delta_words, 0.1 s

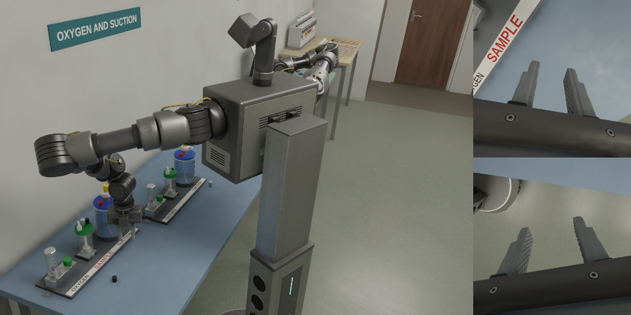R 195 768 1788, 0 100 0, 0 0 100, 52. L -335 945 1184, 0 100 0, 99 0 13, 32. Base. Camera 1052, 3 46 89, 100 -6 0

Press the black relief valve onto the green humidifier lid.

R right 0 tipaway 0 L left 14 down 25 near 61 ccw 1 B500500500
